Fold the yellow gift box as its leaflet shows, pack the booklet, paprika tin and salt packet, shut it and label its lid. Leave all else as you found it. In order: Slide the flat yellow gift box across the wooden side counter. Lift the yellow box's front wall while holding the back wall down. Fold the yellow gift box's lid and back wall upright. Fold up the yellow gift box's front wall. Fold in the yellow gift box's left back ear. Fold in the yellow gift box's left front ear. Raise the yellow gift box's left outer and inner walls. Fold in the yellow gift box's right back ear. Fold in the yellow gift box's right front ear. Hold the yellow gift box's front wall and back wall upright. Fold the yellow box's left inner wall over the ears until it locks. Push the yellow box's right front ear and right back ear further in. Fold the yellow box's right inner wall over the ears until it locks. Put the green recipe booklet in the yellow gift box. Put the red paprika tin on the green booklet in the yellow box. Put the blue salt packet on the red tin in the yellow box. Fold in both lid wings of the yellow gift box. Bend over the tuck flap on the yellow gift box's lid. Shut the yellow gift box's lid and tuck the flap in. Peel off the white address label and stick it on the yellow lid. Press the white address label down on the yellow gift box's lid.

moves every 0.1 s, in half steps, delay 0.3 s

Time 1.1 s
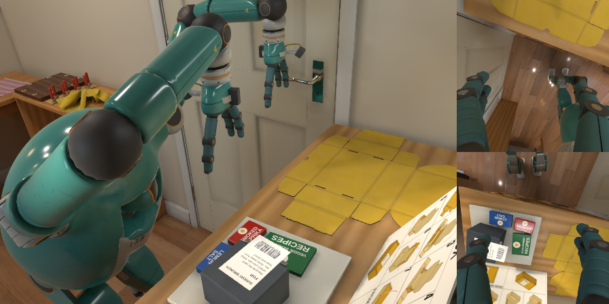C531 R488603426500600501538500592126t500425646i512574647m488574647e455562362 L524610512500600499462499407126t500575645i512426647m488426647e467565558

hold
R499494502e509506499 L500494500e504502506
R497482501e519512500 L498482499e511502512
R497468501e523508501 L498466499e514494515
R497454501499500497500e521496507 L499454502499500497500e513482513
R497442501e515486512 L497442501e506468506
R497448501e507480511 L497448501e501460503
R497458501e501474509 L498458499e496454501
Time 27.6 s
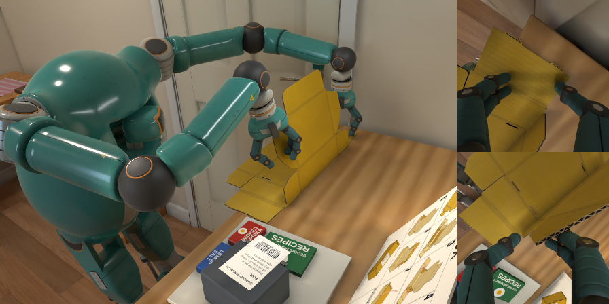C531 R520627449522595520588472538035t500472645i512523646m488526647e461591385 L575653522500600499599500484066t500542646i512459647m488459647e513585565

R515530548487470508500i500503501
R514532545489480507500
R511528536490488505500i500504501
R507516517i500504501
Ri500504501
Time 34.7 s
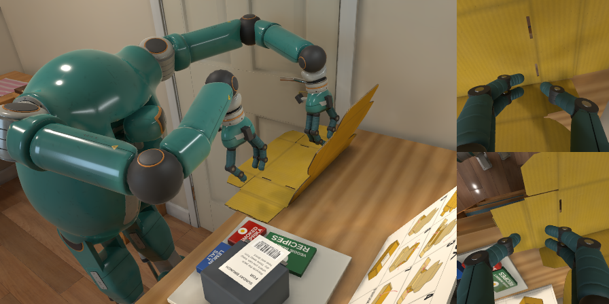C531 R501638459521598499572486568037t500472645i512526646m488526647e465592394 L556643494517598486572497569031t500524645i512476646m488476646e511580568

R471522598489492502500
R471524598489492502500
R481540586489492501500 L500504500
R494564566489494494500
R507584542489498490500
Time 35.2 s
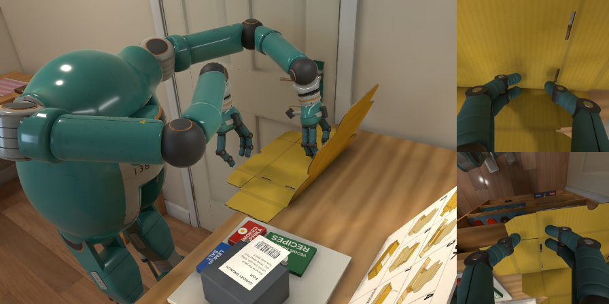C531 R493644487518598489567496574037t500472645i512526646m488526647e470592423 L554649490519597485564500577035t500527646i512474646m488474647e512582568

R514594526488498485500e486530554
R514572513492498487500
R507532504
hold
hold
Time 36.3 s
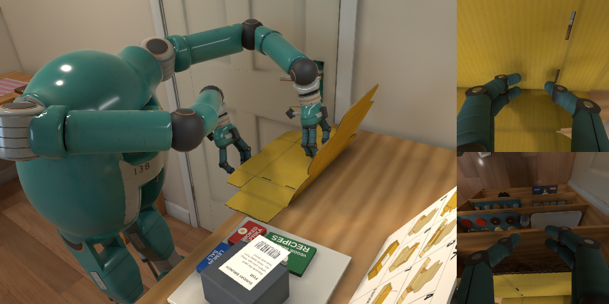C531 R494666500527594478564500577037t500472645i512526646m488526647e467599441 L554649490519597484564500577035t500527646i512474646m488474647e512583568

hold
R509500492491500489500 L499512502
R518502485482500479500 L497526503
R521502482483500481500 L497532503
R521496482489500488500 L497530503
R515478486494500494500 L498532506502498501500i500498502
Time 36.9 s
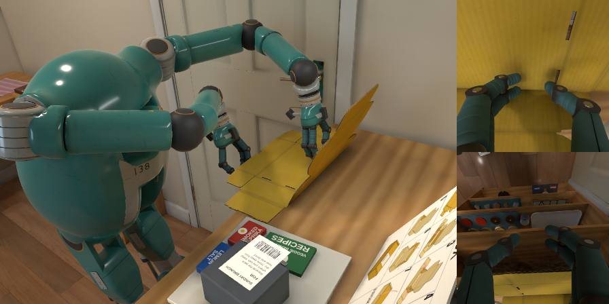C531 R495666499532591474564499577037t500472645i512526646m488526647e467598443 L554651491519597485564500577035t500527646i512474646m488474647e512584568

R511456493498500495500
R510444497496500494500 Li500495504
R513440494496500494500e508448501 Li500495505
R522440484e509436492 Lt500501500i500494505
R531444477500502500500e510448478 Li500494506
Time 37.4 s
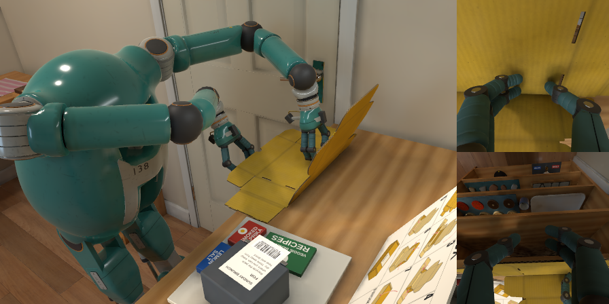C531 R498659496540586467564500577037t500472645i512526646m488526647e468593443 L553652490519597483563501577034t500527645i512477643m488474647e512584568

R542454470504502506500e510468465 Li500493506
R548468464509502510500 Li500492506
R554480459515502518500 Li500490506
R557492456519502524500 Li500490506
R552502461518502521500 Li500489506
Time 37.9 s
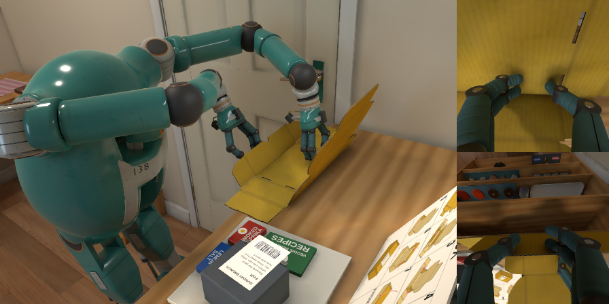C531 R505646491539586468563500577037t500472645i512526646m488526647e470582436 L553652490519597483563502577034t500527645i512478645m488474647e512584568

R542510470515502518500 Li500488506
R525510481 Li500487506
R513504492 Li500486506
hold
Li500485505
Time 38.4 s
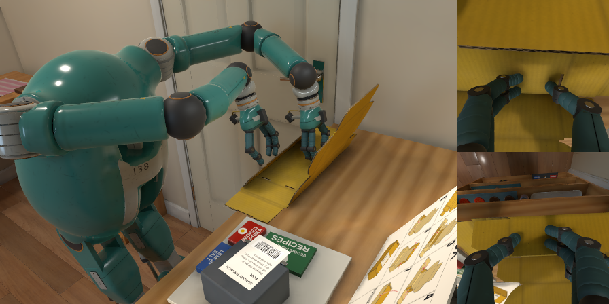C531 R515646482523596481564500577037t500472645i512526646m488526646e471585426 L553652490518597482563502577034t500527645i512478646m488474647e512584568

Li500484505
hold
Li500483505
Li500483505
Li500482505
Li500482505
Li500481505
hold
Rm500501500 Li500480504
hold
Li500480504
Li500480504
Rm500502501
Li500480505
Li500479505
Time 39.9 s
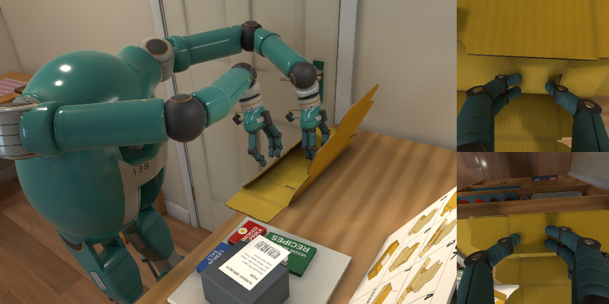C531 R516645482523596481564500577037t500472645i512526646m488526646e471585426 L553652491519597483563502578036t500527645i512475646m488474647e512584568

R502502501
R481498517489500488500
R459494534481500476500m500502501
R450490542484500480500
R456484536493500489500 L497526503i500478505
R470464519509500505500m500499500e500478500 L498488506504496501500
R488446504519500517500 L499446508502488505500
R525450477518500517500 L508414520494464513500i500494500
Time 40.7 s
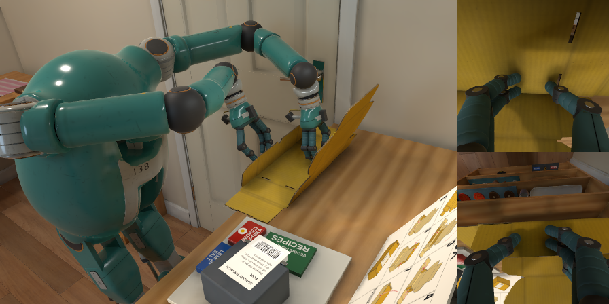C531 R507643489535589472564499577037t500472645i512526646m488527647e470582434 L553652491519597483563502578036t500527645i512474646m488474647e512584568

R557468456510500514500 L511412536488438523500i500514497e485458518
R575488448504500512500 L523440544486422529500i500518496e489470513
R578500444503500510500 L536466544488416530500i500515497e494484506
R572522444504500508500 L544486538488414530500i500508498
R567540447 L549494536490414528500
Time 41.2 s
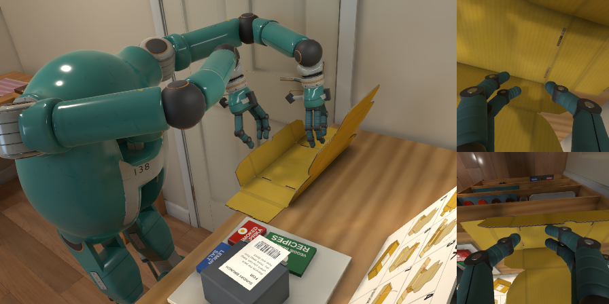C531 R512632484525595482564497577037t500472645i512526646m488526647e471578425 L555634497511598482532514594042t500527645i512463649m488474647e509576572

R559554452501500503500 L556506534495414528500
R549554462501500503500 L565510533495416528500
R529556476 L576520526496430524500
R511554491 L583528518498444518500
R503538497 L558522509498464512500
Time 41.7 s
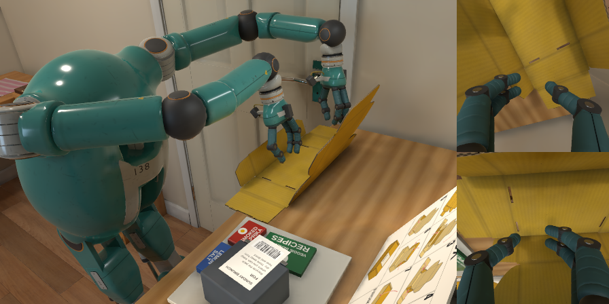C531 R530640470519597485564499577037t500472645i512526646m488526647e471584422 L569631507499597476449520584036t500527645i512474647m488474647e512577567

L522512503
R499502502500500500500
hold
hold
hold
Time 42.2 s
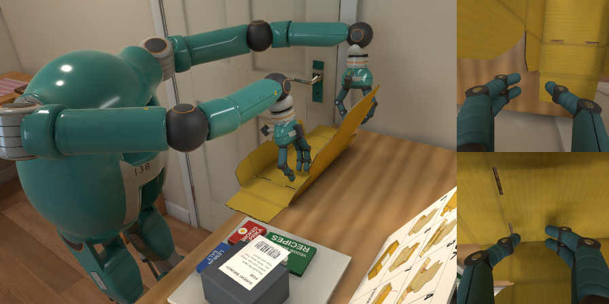C531 R533649467519597485564499577037t500472645i512526646m488526647e471588423 L583635510495596472421513560036t500527645i512474647m488474647e517581557

hold
R500504500
L501502498
hold
hold
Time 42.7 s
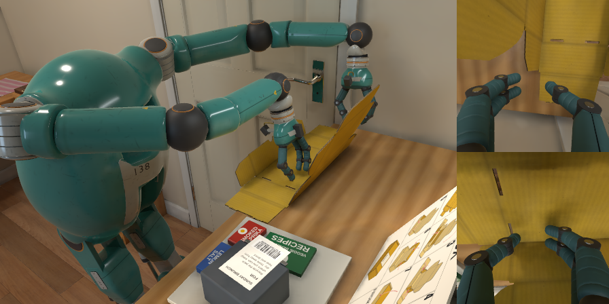C531 R533650468519597485564500577037t500472645i512526646m488526647e471588423 L583635510496596473421513560036t500527645i512474647m488474647e517581557

hold
R500514500 L508532496503500503500
R500526500 L515562493506502508500
R501532498 L508570488509504511500
R501528496 L494558487511504512500
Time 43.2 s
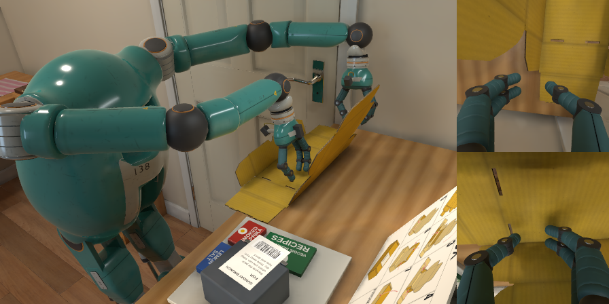C531 R533651468519597485564500577037t500472645i512526646m488526647e471589423 L583637510495596473421512560036t500527645i512474647m488474647e517582555

R499528496 L470542494509502510500e499510502
Ri500502503 L450522504e487494561
Rt500502500i500502502m500498499 L438504521500500500500
Rt500505499i500499501m500495498 L431494529495498496500
R498526495t500509498i500497501m500492498 L426488513492498491500
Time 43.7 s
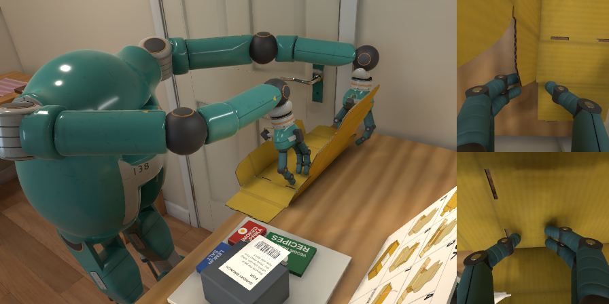C531 R533653468520597486564498577036t500473645i512525644m488526647e471591423 L578651508486597481422501563036t500527645i512474647m488474647e519588551

Rt500510498i500495501m500493498 L425484489493502489500
Rt500511498i500494501m500494499 L437486461494510487500
Rt500506499m500498500 L454492438495518484500i500503499
Rt500500501i500497502m500502500 L475504430498522482500
Rt500496501i500498503m500504501 L495510435499522485500e517504474
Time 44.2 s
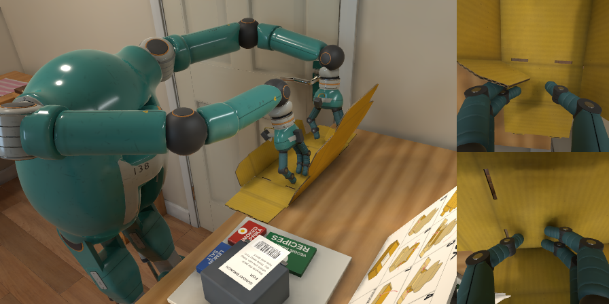C531 R533654468520597486564498577024t500481643i512524643m488519645e471591423 L559648508494597477424511564037t500528645i512473647m488474647e508582573

Rt500494502i500499503m500505501 L504508459499514491500
Ri500500503m500504501 L503502484
Rt500493502
Ri500501503m500502500 L502498507500498500500i500499501
Rt500493502m500502500 L507492541501486511500
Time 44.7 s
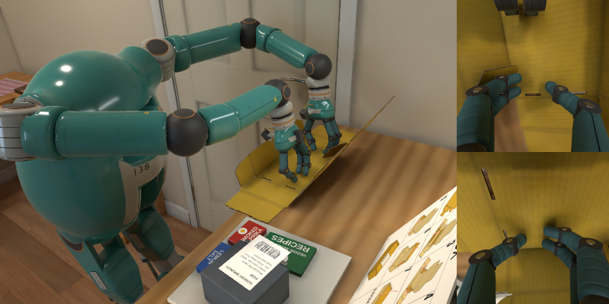C531 R534654468520597487564497577024t500482643i512523643m488522646e471591423 L555650495502597476436520574035t500528645i512475646m488474647e511582570

Rt500493502i500502503 L514488577502478520500
L526496589503486516500i500499500
L535504584506502508500
L522506577508528494500
L497506575509550480500
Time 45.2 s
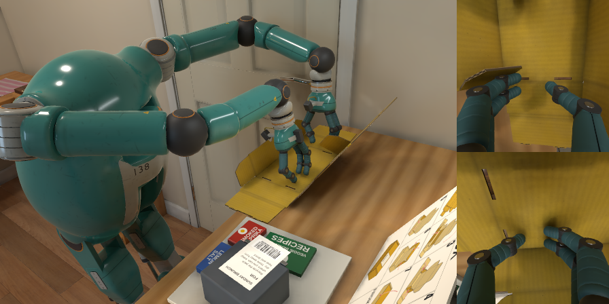C531 R533653468520597486564497577027t500480643i512524643m488524646e471591423 L558648509495597477427513567036t500528645i512474647m488474647e508581574

L468504574507558479500
Rt500494502 L448504567505554487500
Rm500501500 L443504536503540492500
L447506501501524496500
L468506470501512498500
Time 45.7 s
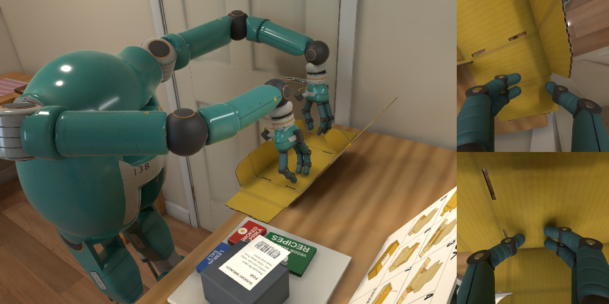C531 R533653468520597486564497577028t500479643i512524643m488525646e471591423 L555650530500599484461515591036t500528645i512474647m488474647e498576586

L491504452500508500500
L512502447501524498500e531514472
L526500450499542496500
L526496450499556491500
L517496445499562491500t500499500
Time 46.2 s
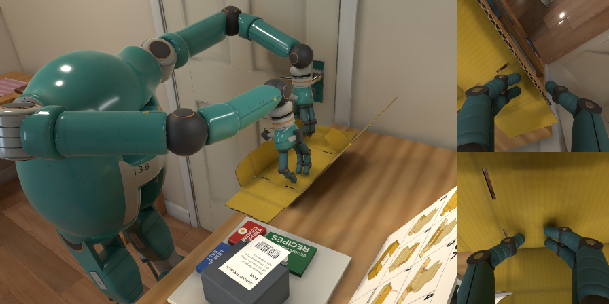C531 R533653468520597486564497577028t500479643i512524643m488525646e471591423 L548651523501599485480515597036t500528645i512474647m488474647e498575585

Rt500495502 L501490435501554492500t500498500
L484490429500542494500
L466494433499528496500
L451502445501516498500t500497500
L441508463501510498500
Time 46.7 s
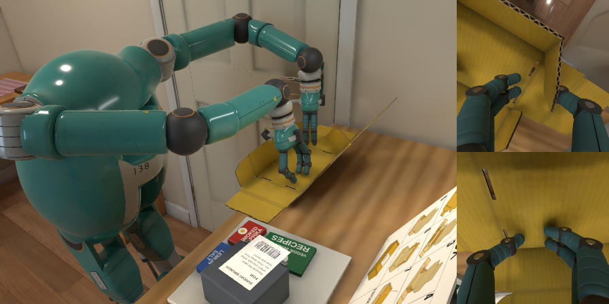C531 R533653468520597486564498577029t500479643i512524643m488525646e471591423 L549648507501599484530515594037t500528646i512474647m488474647e506580577

L444512479500508500500
L467510493
hold
L500502500500500500500t500499499
L508500503t500500499
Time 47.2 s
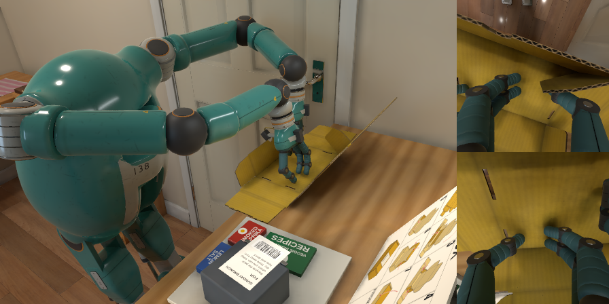C531 R533653468520597486564498577029t500479643i512524643m488525646e471591423 L536650498501599484540514591035t500526646i512474647m488474647e507581576

Rt500494502 L538490513499494502500e501490498
L569478526499490502500
L571460539500490500500t500501500
L555446549501496498500
L539434553500510487500
